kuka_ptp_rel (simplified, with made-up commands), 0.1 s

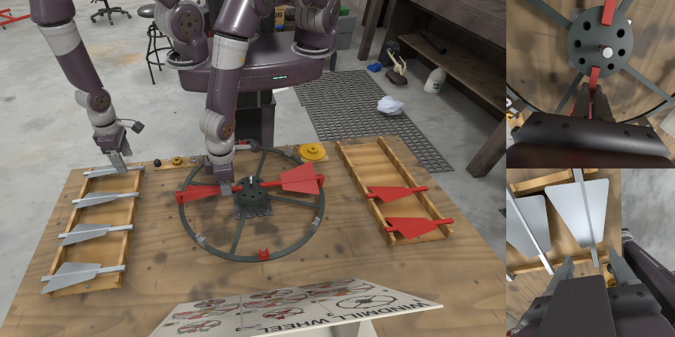R joints 60 30 46 105 -18 0 49, 199 -428 83, 0 1 -100, -100 1 0, 68. L joints -46 57 15 85 -1 22 -44, 363 -122 79, 1 0 -100, 100 0 1, 11. Torso joints 872. Base. Camera 876 -111 672, -70 9 -71, 15 99 -2

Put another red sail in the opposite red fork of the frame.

R: PTP_REL {A1 -0.01, A2 0.04, A3 -0.05, A4 0.01, A5 0.01, A6 0.02, A7 0.01}
L: PTP_REL {A1 -0.07, A2 -0.02, A3 0.04, A4 0.04, A5 -0.47, A6 -0.20, A7 0.54}
L: GRIP(28.1)
